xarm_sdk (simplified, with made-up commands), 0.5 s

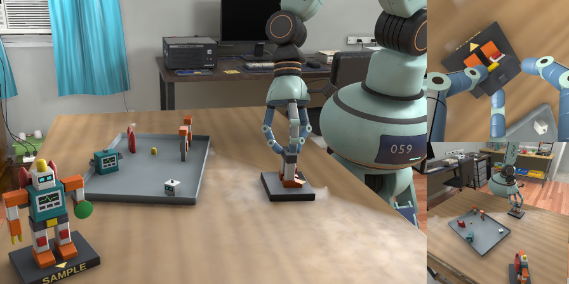R 229 -385 97, 40 -4 -91, 36 -91 20, 38, tips 0 -21 147, 34 20 147, -18 11 147. Base. Camera 1053 -667 423, -93 14 -35, 14 99 1
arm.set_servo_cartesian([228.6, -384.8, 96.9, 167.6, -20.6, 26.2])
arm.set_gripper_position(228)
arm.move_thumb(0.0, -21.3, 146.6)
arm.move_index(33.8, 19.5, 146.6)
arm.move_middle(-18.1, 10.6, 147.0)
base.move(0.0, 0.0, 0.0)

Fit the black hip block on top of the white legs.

arm.set_servo_cartesian([228.3, -384.3, 96.3, 167.7, -20.6, 26.2])
arm.set_gripper_position(238)
arm.move_thumb(0.0, -23.5, 146.5)
arm.move_index(35.8, 20.5, 146.6)
arm.move_middle(-20.1, 11.6, 147.0)
base.move(0.0, 0.1, 0.0)
